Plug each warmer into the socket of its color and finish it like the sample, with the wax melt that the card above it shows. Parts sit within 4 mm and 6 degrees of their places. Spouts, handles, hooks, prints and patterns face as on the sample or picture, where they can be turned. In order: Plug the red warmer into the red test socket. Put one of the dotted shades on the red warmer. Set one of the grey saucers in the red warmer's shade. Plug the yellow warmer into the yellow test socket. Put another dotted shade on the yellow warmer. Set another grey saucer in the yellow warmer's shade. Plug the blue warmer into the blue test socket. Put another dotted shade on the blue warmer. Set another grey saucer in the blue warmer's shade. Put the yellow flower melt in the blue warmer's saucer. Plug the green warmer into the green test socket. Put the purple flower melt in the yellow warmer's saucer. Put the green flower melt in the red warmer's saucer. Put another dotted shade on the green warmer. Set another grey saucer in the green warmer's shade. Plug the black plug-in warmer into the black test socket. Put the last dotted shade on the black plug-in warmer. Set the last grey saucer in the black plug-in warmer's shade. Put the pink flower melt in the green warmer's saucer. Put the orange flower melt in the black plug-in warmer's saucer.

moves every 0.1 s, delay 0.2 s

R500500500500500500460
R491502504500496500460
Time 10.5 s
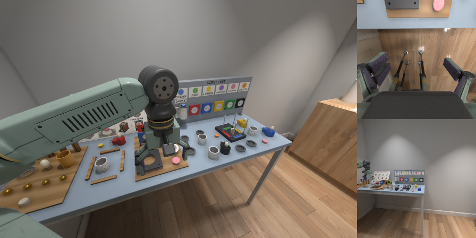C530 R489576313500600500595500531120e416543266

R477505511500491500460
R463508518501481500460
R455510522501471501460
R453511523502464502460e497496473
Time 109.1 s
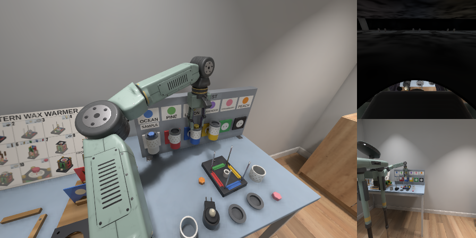C530 R521574368500600500595500530044e454540313

R491483496
R477478491
R464479485
R455484482
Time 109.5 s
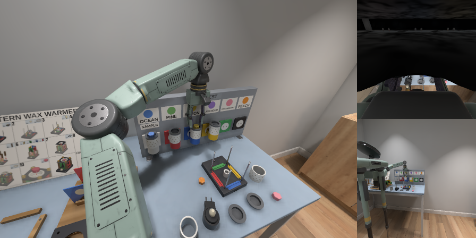C530 R518570367500600500596500530044e454539312

R451489481e467497471
R450494482
R448496482
R448498484
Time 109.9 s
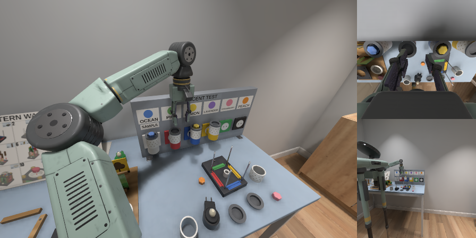C530 R502564361500600501595499530044e442537302

R448499485
R448500487
R447500490
R446501493e482507476
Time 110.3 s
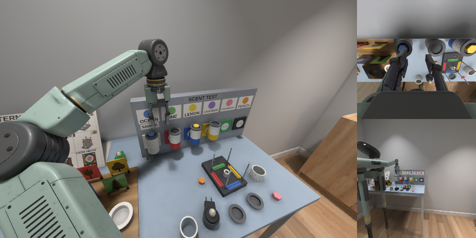C530 R478563353500600501596499530044e429540290

R447501496e486502476
R446500499e489500477
R447500505e494499485
R453501515e500499498
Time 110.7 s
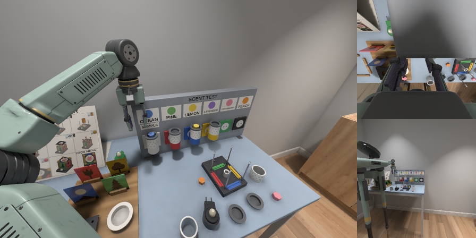C530 R456563350500600501596499530044e421544279

R461502525e505499511
R472503536
R481503544
R489503541
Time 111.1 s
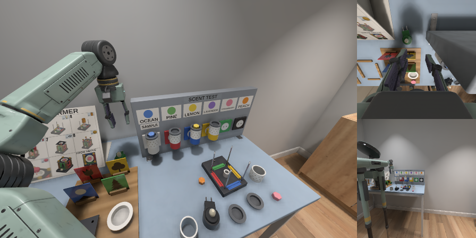C530 R439563356501600500595499530044e420543277

R495502532
R498500518
hold
hold
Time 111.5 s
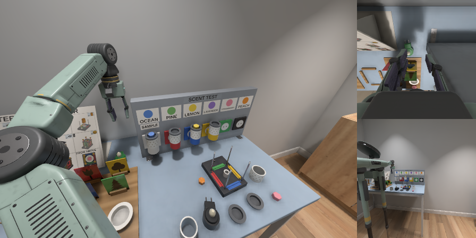C530 R433565372501600500596499530044e427544290

hold
hold
hold
B502503500
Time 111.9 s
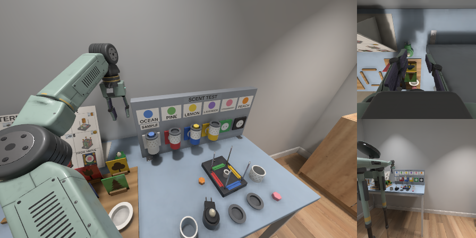C530 R433564372500600500595500530044e428544291

B510510499
B519518498
B524522497
B519518498
B509509499
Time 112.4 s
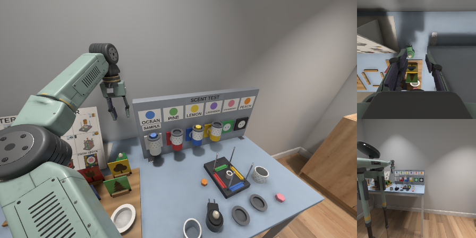C530 R433564372500600501596500530044e428544292

hold
hold
hold
hold
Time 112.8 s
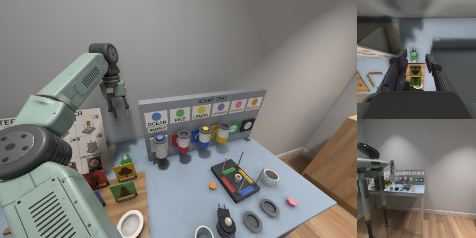C530 R433564372500600500595500530044e428544292

hold
R500501500500500499500
R501509501501498493500
R501518501501495485500
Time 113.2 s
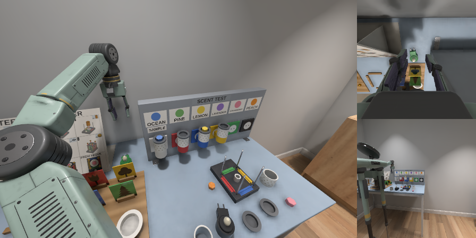C530 R433564372500600500595500530044e428544291

R501521501503491475500
R502518502505488469500
R502517501505490475500e479529485
R502516501503495486500e487514486
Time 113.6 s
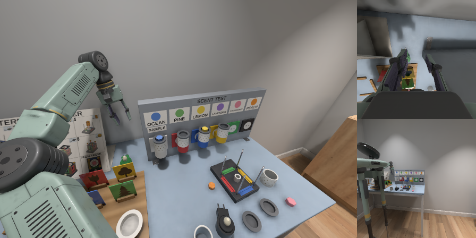C530 R433571373525597505589475538044e424551290

R501510500e494504491
R500503500
R500500500
hold
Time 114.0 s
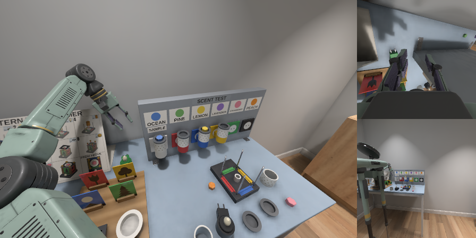C530 R434576373542590511580458542044e418558285

hold
R505508490499500502524
R509516481499500506500
R508522474498499511500
R505524472497499515500
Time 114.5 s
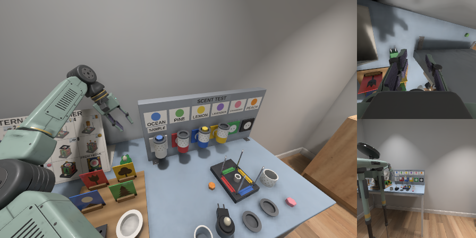C530 R435578371540591510581460543046e417559284

R503526472497499517500
R500526473497500518500
R498526473496500518500
R497525474496500516500
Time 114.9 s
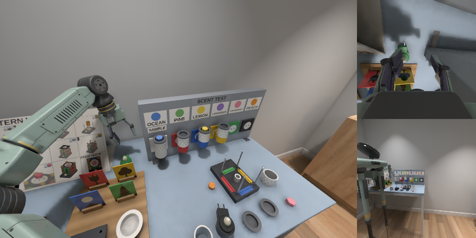C530 R437587361522597508586477545068e412559272

R497523477497499511500
R498517483499499505500
R499510490
hold
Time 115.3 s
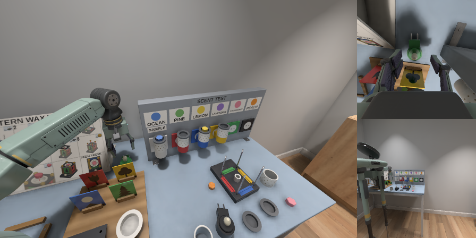C530 R436598349499600503589499546068e410557264

hold
hold
hold
R500512500
R500525499500501501500
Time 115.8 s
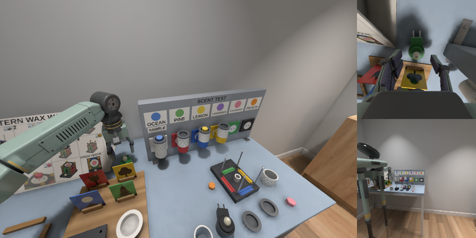C530 R436600348499600503589499546068e409558262

R501533499
R501532499
R501524499e498508499
R500516500
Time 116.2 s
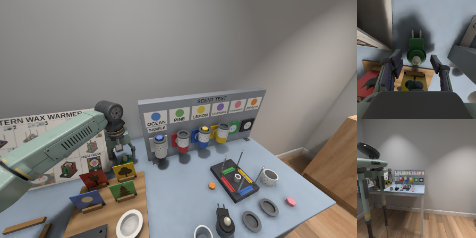C530 R437610348498600503589500545068e408562261

R500506500
hold
hold
R500500500500500500475
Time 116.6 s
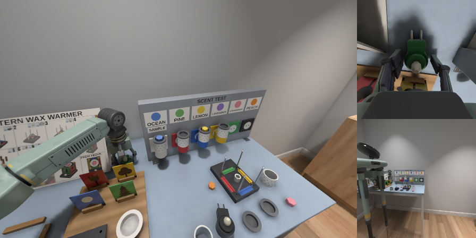C530 R437616347498600503589500545068e407564261

hold
hold
hold
hold
hold
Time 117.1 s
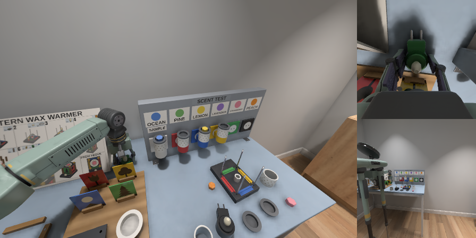C530 R437616347498600503589500545051e407564261

hold
hold
R500500500500500500490
hold
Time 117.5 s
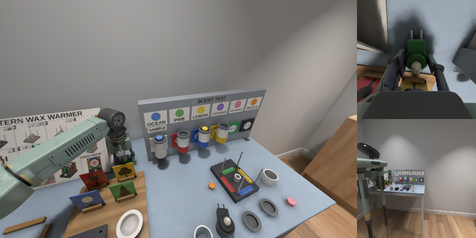C530 R437616347498600503589500545050e407564261

R500498500
R501488499
R503474498
R509459496500501500500
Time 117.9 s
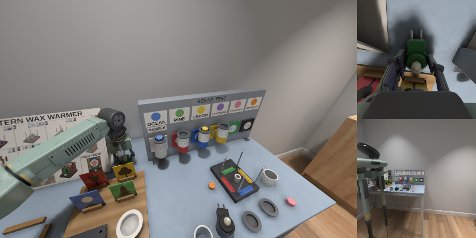C530 R437615347498600503589500545050e407564261

R515450492
R521448489499501500500
R526450486499501500500
R531454483500502500500
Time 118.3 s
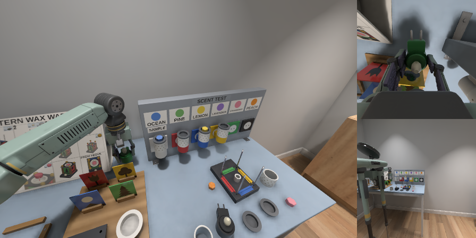C530 R441598345498600503590500545050e409557261

R535456481
R539460482
R542464485499502499500e515473506
R547468489
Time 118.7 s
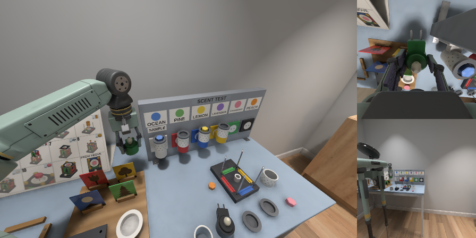C530 R454579338498600504590500543050e413546260

R551472494499502500500
R555479499e518488533
R556485503500502499500e519494540
R557492507e520500546
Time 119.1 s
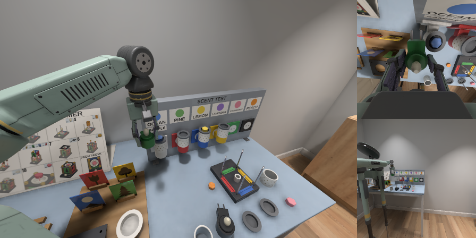C530 R474566334497600503591501541050e420535265

R559495509500502499500e526497546
R559499510e529502549
R558501510501501500500e532501545
R557502510501502500500e535505546
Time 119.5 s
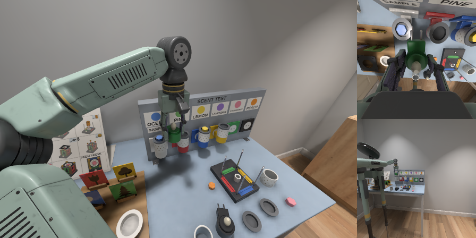C530 R498562337498600502592501538050e430533283

R559503510e540502541
R557504511500502499500e542505538
R558504511e545506537
R558505511e547504531
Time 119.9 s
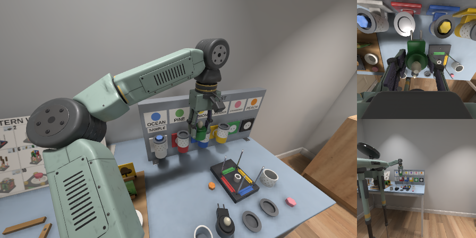C530 R522563341498600503593501536050e445534301

R557507512501502499500e548499523
R557508513
R557510514501502500500
R555514517
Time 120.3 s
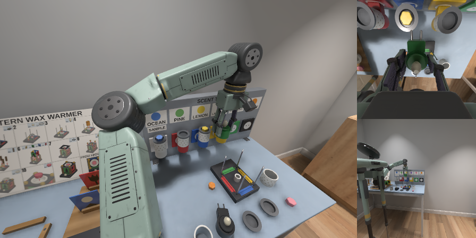C530 R546565345498600502594501534050e465535315

R551519520501501499500
R545526524501501499500
R539533527501502499500
R533539530
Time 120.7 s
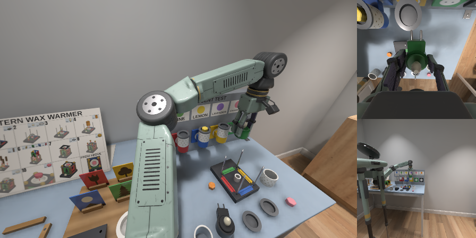C530 R566571351498600502594501533050e486537321

R525541530501501499500
R517538526
R511529520
R505516512
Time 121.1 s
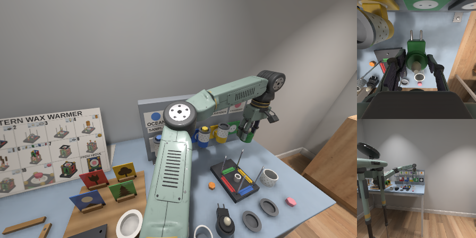C530 R581586362498600502595501531050e501546326

R501506506
hold
hold
hold
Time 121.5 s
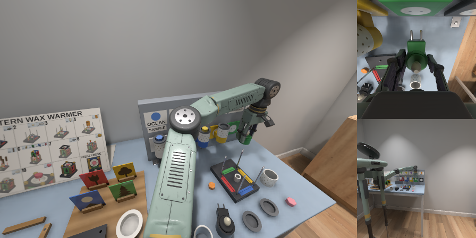C530 R584594368499600503595500531050e505550328

R496500509500501500500
R493499517
R493500518
R496500513
R497500510
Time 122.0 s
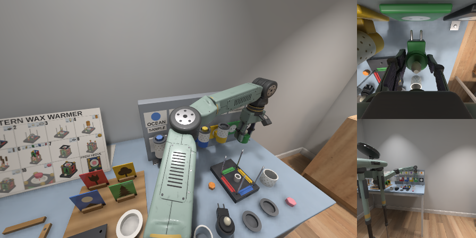C530 R582594371499600503595500530050e505551328

R497499509
hold
R499500503
hold
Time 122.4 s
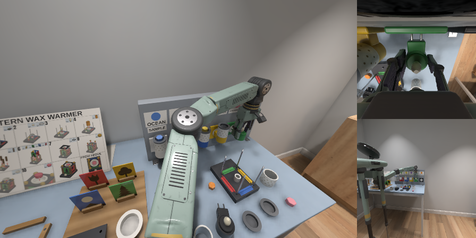C530 R581594375499600503595500530050e506552328

hold
R497500509
R495499516502500500500
R493499520503500501500
R493500520504500501500
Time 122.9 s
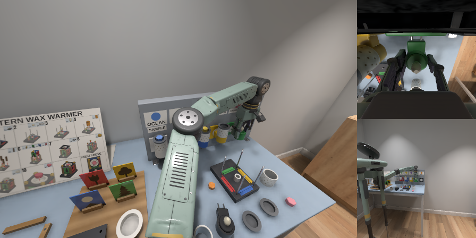C530 R581593377499600502595501530050e507552328

R493500521
hold
R494499517
R495499515
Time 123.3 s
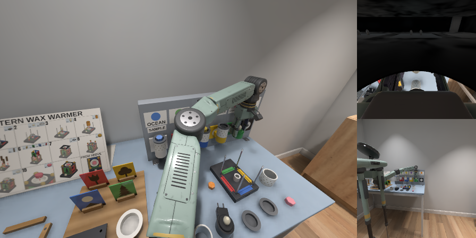C530 R580593380499600502595501530050e508552328

R497500507503500500500
R499500500502500500500
R500500498
R500500497
hold
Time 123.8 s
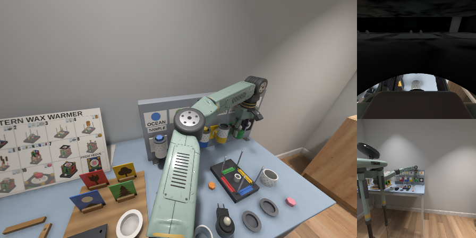C530 R580594379499600503595500530050e508552328

hold
hold
R500500499499500500518
hold
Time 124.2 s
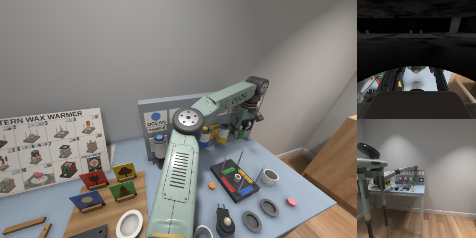C530 R580594378499600504595500530050e507552328

R499500500500499500500
R499500501
hold
R501499499
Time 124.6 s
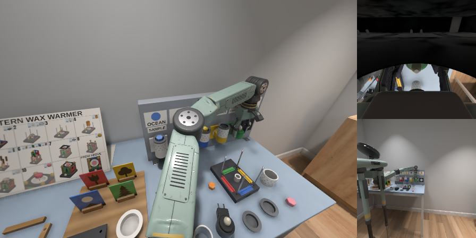C530 R580594379498600504595500530068e507552328

R501498493500501500500
R502497486500504500500
R502498480499511500500
R502501475498519500500
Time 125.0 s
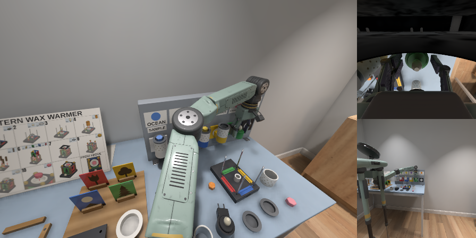C530 R580593377499600504596500530068e507552328

R502503474498524500500
R502504474498526499500
R503505474497525500500
R503506475497523500500
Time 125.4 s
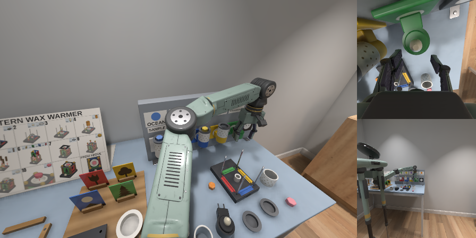C530 R581594367499600502600500502068e502551328

R503507478498515500500
R502505482499507500500
R501503490
R500501496
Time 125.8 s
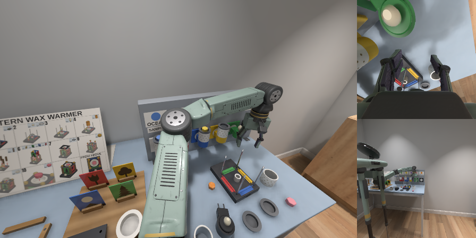C530 R582596357500600500597500475068e498553329

R499500500500500500500
hold
hold
B500499500
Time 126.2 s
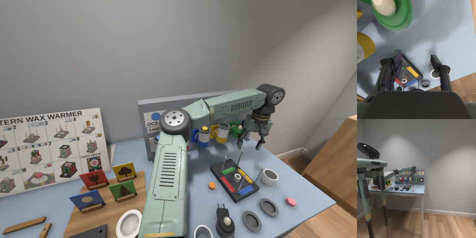C530 R582596355500600500597500474068e498553329

B499497500
B499494500
B499492501
B499490501
B499488501
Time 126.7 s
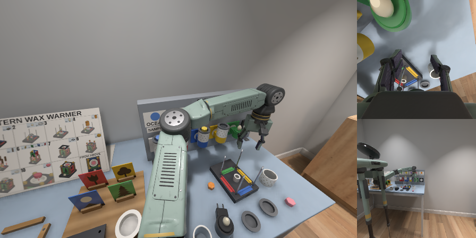C530 R582596355500600500597500474068e498553329

B498485501
B498483501
B498481501
B498479501
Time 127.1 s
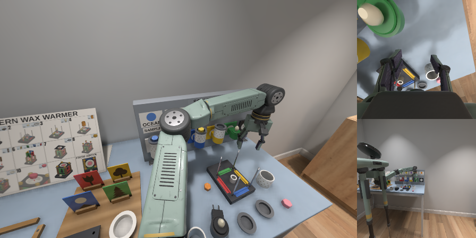C530 R582596355500600500597500474068e498553329

B497477502
B497475502
B496473502
B496471502
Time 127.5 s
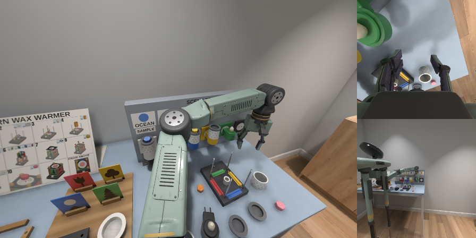C530 R582596355500600500597500475068e498553329

R501501500 B496470502
B497468502
B496466502
B496463502
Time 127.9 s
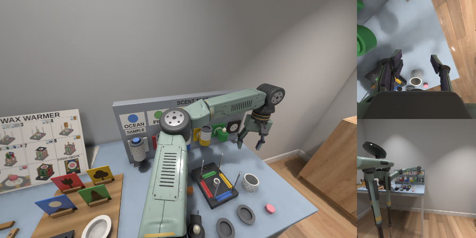C530 R582596355500600500597500474068e498553329

B495463502
B495461503
B495459503
B495458503
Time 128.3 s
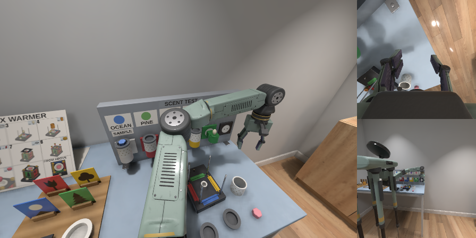C530 R582597355500600500597500474068e500553330

B495457503
B495456503
B495456502
B495455503
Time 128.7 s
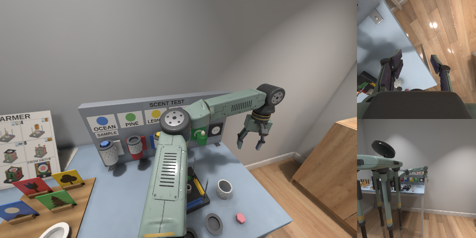C530 R582597355500600500597500474068e498553329

B494453503
B494453503
B494453503
B495452503
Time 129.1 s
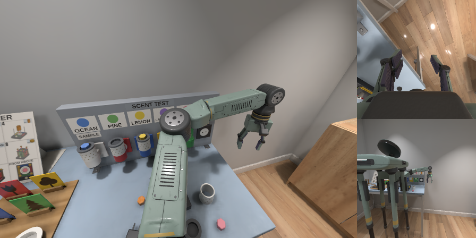C530 R582597355500600500597500474068e498553329

B494451503
B494452503
B494451503
B495452503
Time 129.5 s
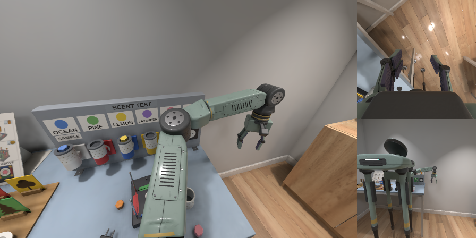C530 R582597355500600500597500474068e498553329

B494451504
B494452504
B494452503
B494452503
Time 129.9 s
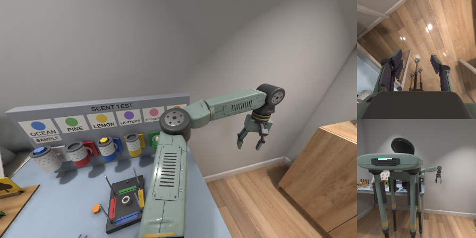C530 R582597355500600500597500474068e498553329

B494452503
B495454503
B495454503
B495454503
